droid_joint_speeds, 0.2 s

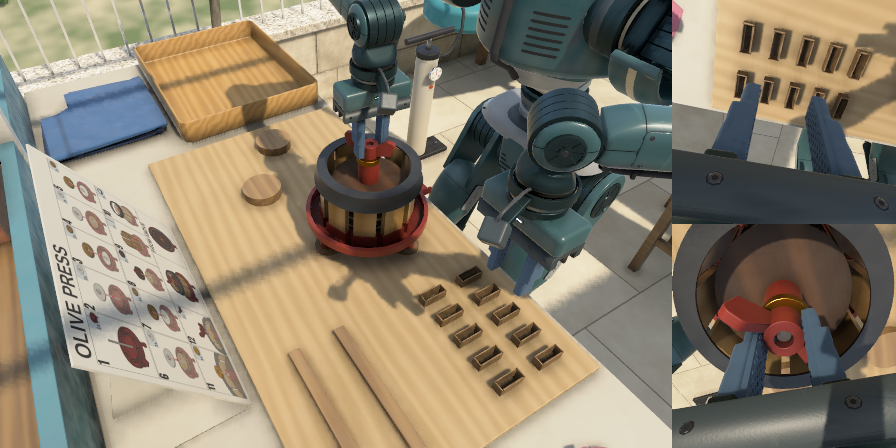R joints 101 18 -98 104 -81 83 2, 395 -10 210, 0 0 -100, 99 -13 0, 27. L joints 115 68 -113 116 -82 87 46, 398 309 224, 0 1 -100, -1 -100 -1, 36. Torso joints 423. Base. Camera 768 524 694, -35 -61 -71, -86 51 -1

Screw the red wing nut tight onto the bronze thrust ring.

[0.00, 0.01, 0.00, 0.01, 0.00, -0.01, 0.00, 0.58, 0.00, 0.00, 0.00, 0.00, 0.00, 0.00, 0.00, 0.67, 0.000, 0.000, 0.000, 0.00]
